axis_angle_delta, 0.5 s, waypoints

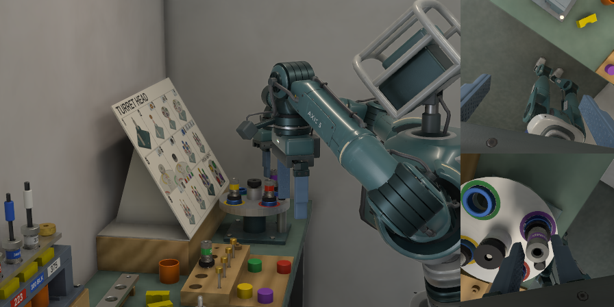R 407 -424 1147, 1 1 -100, -76 -65 -1, 34. L 279 320 1293, -1 0 -100, 34 -94 0, 110. Base. Camera 152 1551 1670, 18 -96 -23, -98 -18 -1

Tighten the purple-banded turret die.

right position: 0.0 0.0 0.0; rotation: -0.03 0.03 1.00 7.1; gripper: 1.4
left position: 0.0 0.0 0.0
base: 0.0 0.0 0.0
